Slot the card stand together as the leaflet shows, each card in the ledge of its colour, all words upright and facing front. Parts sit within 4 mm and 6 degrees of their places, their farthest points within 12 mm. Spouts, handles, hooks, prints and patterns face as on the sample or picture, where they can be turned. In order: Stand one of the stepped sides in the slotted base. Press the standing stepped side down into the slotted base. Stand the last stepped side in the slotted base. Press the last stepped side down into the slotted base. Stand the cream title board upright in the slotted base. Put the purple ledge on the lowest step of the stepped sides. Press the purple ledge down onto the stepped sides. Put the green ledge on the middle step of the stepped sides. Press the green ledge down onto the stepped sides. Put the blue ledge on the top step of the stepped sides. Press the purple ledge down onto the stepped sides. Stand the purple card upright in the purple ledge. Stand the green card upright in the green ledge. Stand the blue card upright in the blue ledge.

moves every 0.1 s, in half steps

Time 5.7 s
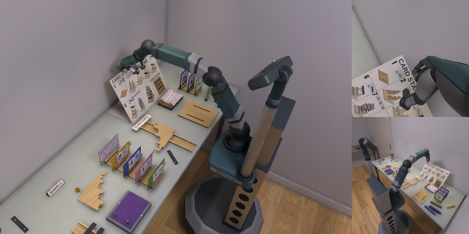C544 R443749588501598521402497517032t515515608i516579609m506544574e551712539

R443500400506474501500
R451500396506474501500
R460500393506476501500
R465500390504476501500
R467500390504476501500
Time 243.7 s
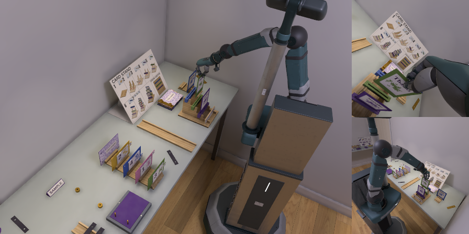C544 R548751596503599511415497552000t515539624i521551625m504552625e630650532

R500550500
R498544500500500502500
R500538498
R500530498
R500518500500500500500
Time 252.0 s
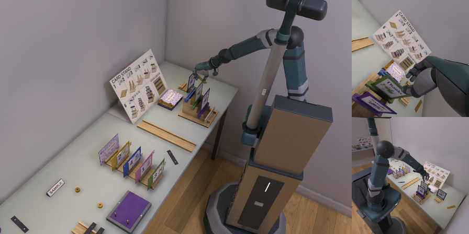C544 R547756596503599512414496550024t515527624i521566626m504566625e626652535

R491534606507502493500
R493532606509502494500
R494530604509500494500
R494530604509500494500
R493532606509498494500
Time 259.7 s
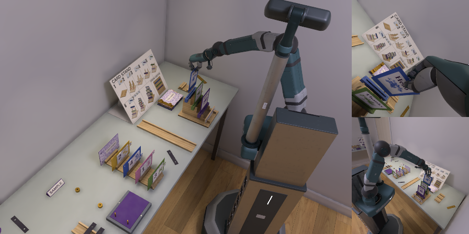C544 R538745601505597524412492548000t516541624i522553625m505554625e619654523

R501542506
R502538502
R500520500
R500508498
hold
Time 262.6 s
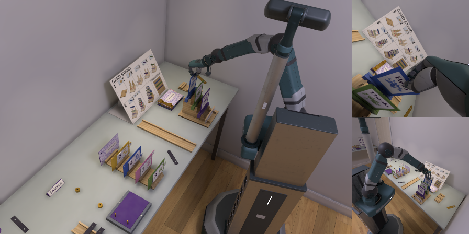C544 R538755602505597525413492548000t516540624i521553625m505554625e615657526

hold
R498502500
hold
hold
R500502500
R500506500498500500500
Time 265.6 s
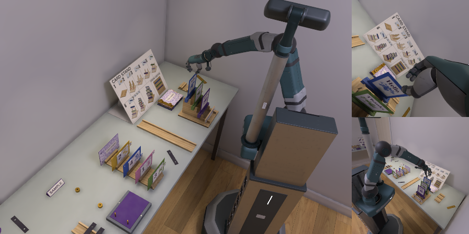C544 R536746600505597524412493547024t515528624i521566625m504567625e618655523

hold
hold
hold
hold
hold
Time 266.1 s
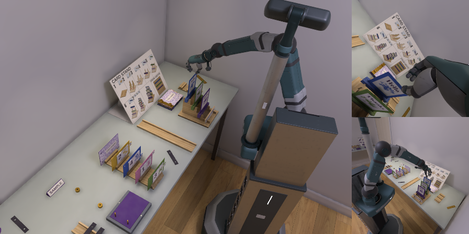C544 R537746600505597524412493547024t515528624i521567625m504567625e618655523

R522484480
R544470457
R561464440
R563474440
R542488461
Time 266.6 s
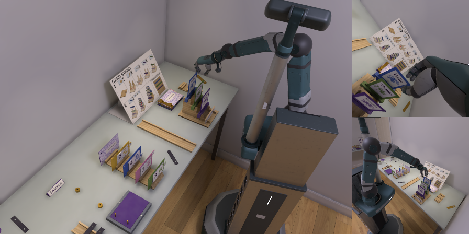C544 R548740588504597524412492547024t515528624i521567625m504567625e628649513

hold
hold
hold
hold
hold
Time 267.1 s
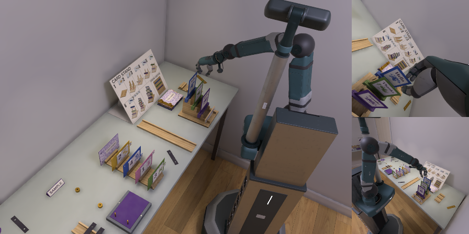C544 R549740588505597524412493547024t515528624i521567625m504567625e630648511

hold
hold
hold
hold
hold
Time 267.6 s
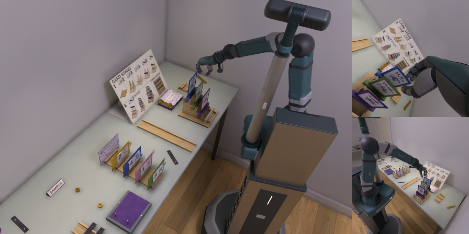C544 R549740588505597524412493547024t515528624i521567625m504567625e630648511

hold
hold
hold
hold
hold
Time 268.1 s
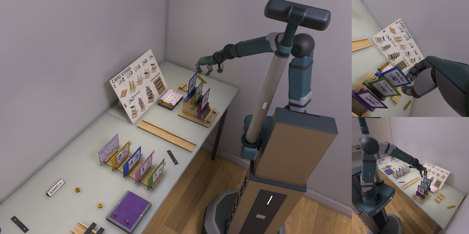C544 R549740588505597524412493547024t515528624i521567625m504567625e630648511

done
